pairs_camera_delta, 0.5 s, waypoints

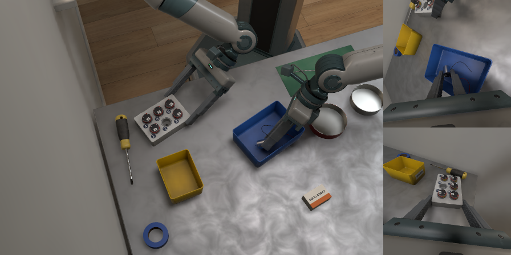R -33 -57 1251, -63 69 36, -57 -73 38, 93. L 206 37 1188, -45 63 64, 37 -52 77, 23. Camera 1913, -2 -45 -89

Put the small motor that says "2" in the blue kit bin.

R: position x=+0 y=+0 z=+0 rotation rx=+0.1 ry=+0.0 rz=+0.0 grip=-10 | L: position x=+0 y=+0 z=+1 rotation rx=+0.1 ry=+0.4 rz=-0.2 grip=+10
